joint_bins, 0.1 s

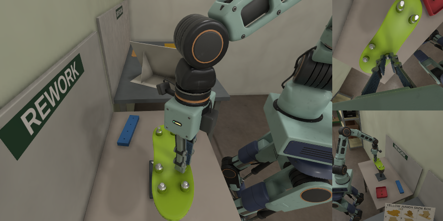R joints -75 29 -39 103 21 56 -134, 371 334 231, 0 0 -100, -32 -95 0, 17. Torso joints 365. Base. Camera 345 608 576, 21 -78 -58, -96 -28 2

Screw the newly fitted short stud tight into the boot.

121 131 119 128 134 130 161 18 128 128 128 128
